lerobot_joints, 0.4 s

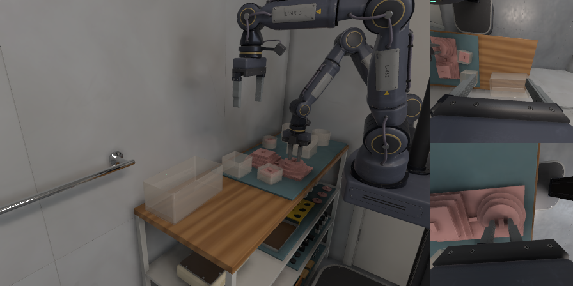R joints -37 52 -7 105 -20 35 -40, 390 18 77, 0 0 -100, -100 0 0, 28. L joints 11 7 -2 80 -19 89 -14, 406 399 386, 0 0 -100, 0 100 0, 110. Torso joints 575. Base. Camera -11 1080 534, 59 -73 -34, -78 -63 0
{"right_j1.pos": -37.1, "right_j2.pos": 52.3, "right_j3.pos": -6.9, "right_j4.pos": 105.4, "right_j5.pos": -20.0, "right_j6.pos": 35.0, "right_j7.pos": -39.9, "right_grip.pos": 25, "left_j1.pos": 11.3, "left_j2.pos": 7.0, "left_j3.pos": -2.1, "left_j4.pos": 79.7, "left_j5.pos": -19.2, "left_j6.pos": 88.6, "left_j7.pos": -13.7, "left_grip.pos": 100, "t1.pos": 575.5, "forward.pos": 0.0, "left.pos": 0.0, "turn_left.pos": 0.0}

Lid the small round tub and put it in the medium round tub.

{"right_j1.pos": -37.1, "right_j2.pos": 52.5, "right_j3.pos": -6.9, "right_j4.pos": 105.3, "right_j5.pos": -20.0, "right_j6.pos": 35.0, "right_j7.pos": -39.9, "right_grip.pos": 0, "left_j1.pos": 11.3, "left_j2.pos": 7.0, "left_j3.pos": -2.1, "left_j4.pos": 79.7, "left_j5.pos": -19.2, "left_j6.pos": 88.6, "left_j7.pos": -13.7, "left_grip.pos": 100, "t1.pos": 575.5, "forward.pos": 0.0, "left.pos": 0.0, "turn_left.pos": 0.0}
